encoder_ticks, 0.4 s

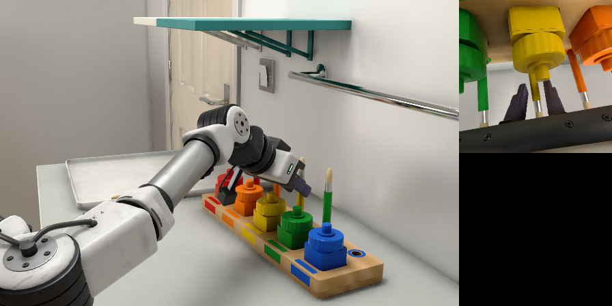R joints 68 82 -75 112 -113 57 -156, 851 -44 97, 74 29 -60, -37 93 0, 27. Torso joints 591. Base. Camera 414 -840 402, 35 90 -26, 93 -36 1
2817,2979,1193,3321,767,2702,278,27,591,0,0,2048

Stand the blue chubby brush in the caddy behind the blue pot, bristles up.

2835,3021,1231,3386,798,2758,347,27,591,0,0,2048
